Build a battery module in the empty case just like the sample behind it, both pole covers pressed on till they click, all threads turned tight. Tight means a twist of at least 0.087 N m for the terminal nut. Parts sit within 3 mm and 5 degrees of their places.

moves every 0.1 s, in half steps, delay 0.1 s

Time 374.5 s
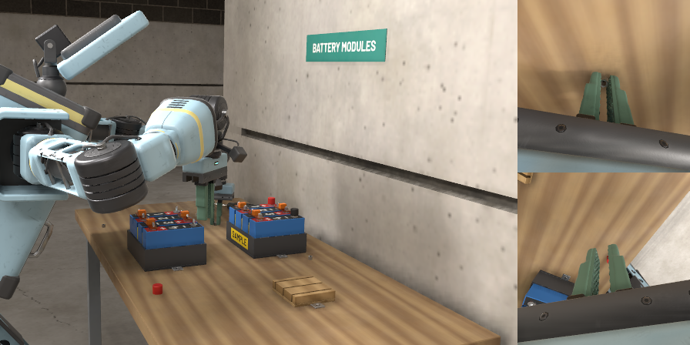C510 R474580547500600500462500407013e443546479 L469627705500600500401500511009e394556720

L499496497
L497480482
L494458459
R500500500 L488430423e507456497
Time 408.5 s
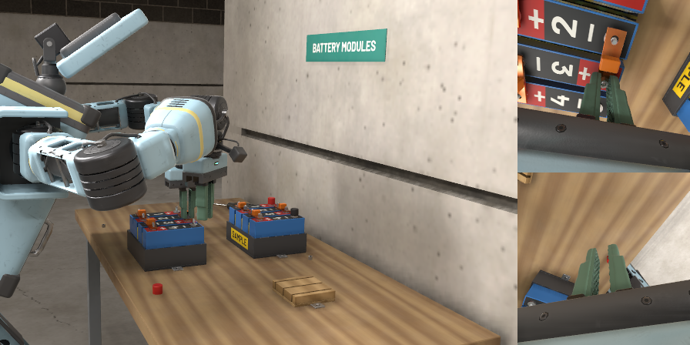C510 R474580547500600500462500407013e442545479 L456601623501600500595500532009e415537688

L500500500499612502500
L500500500500612500500e502500497
L500500500500612500500
L500500500500614500500
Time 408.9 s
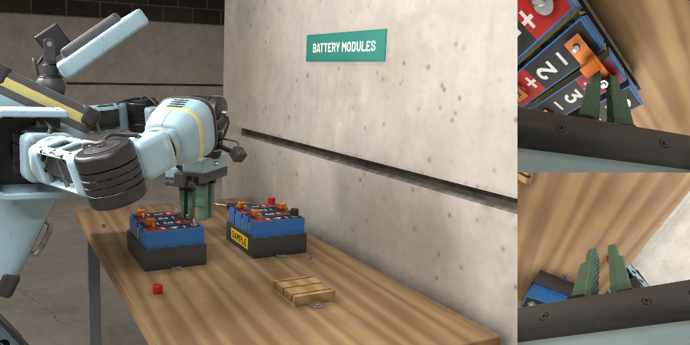C510 R474580547500600500462500407013e442546479 L456601623500600499587499450009e415538688

L500500500499614502500
L500500500499614502500
L500500500500614500500
L500500500500608500500
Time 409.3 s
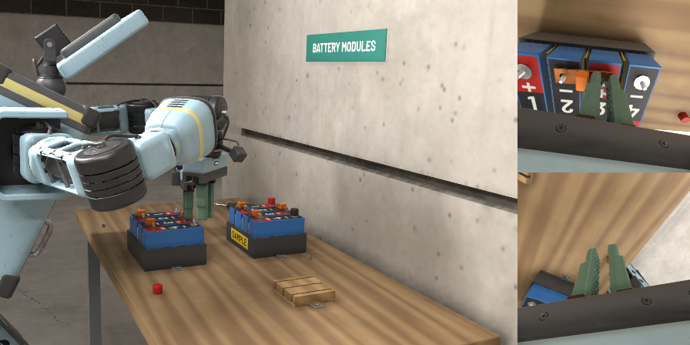C510 R474580547500600500462500407013e442546479 L456601623500600499519499402009e415541689

L500500500500572500500
hold
L500500500500506500500
hold
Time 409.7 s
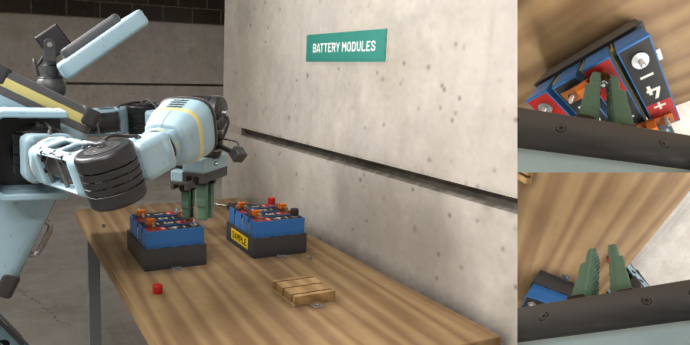C510 R474580547500600500462500407013e442546479 L456601623500600500468500405009e415542689

L499500502500502500510
L499500502500502500504
L501498503
L501484505
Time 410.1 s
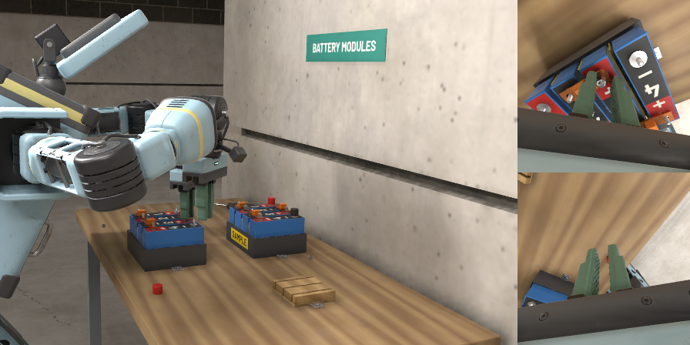C510 R474580547500600500462500407013e442546479 L456601622500600499467499406018e415542689

L500470500
L499466502
L498472503
L500486519500494500500
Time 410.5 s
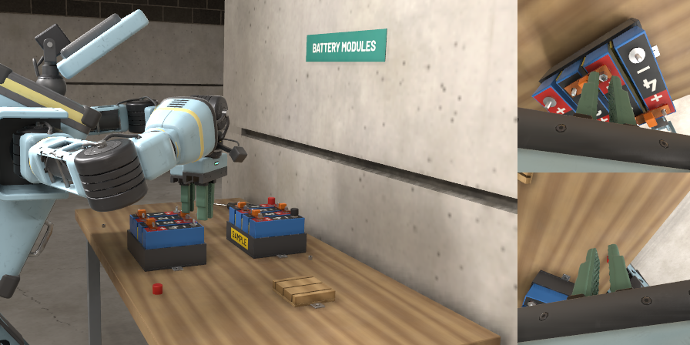C510 R474580547500600500462500407013e442546479 L456596623500600500467500406013e415539689

L502496543500488500510
L501500575500480500500e475494557
L499500602500474500500e462490575
L500498619500470500500e452494583
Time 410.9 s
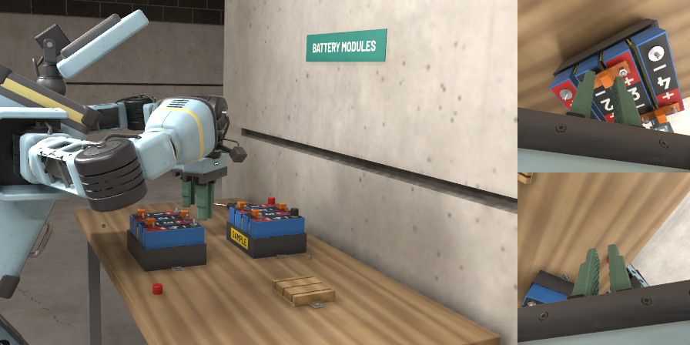C510 R474580547500600500462500407013e442546479 L456594632500600500475500403023e412538696

L501498622500468500500
L500502624502466501500
L502500625500466500500
L502500625500468500500
